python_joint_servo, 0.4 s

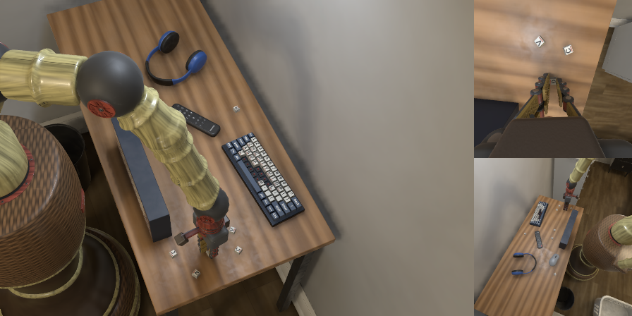R joints 17 30 43 88 2 19 -44, 527 -150 28, 0 1 -100, 43 -90 -1, 15. Torso joints 283. Base. Camera 456 -691 1401, 11 51 -85, 99 -13 5
arm.servo_j([0.300, 0.523, 0.747, 1.534, 0.031, 0.333, -0.770])
arm.gripper.move(0.015)
torso.move(0.283)
base.move(0.000, 0.000, 0.000)

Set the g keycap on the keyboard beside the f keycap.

arm.servo_j([0.212, 0.486, 0.708, 1.531, 0.025, 0.413, -0.940])
arm.gripper.move(0.014)
